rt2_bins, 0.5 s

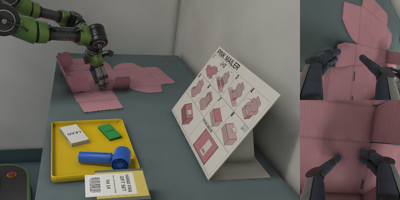R 556 -43 22, 21 2 -98, 26 -96 4, 44, tips 0 -31 146, 12 31 147, -12 30 147. L 608 218 53, 46 -41 -79, 8 -87 49, 49, tips 0 32 145, 12 -30 146, -12 -38 148. Base. Camera 294 -1364 584, 32 85 -43, 94 -32 9

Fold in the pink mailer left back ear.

0 128 128 128 128 128 128 133 128 126 128 128 128 128 128 128 128 129 116 147 128 128 128 190 128 128 128 128 128 128 128 135 126 128 128 128
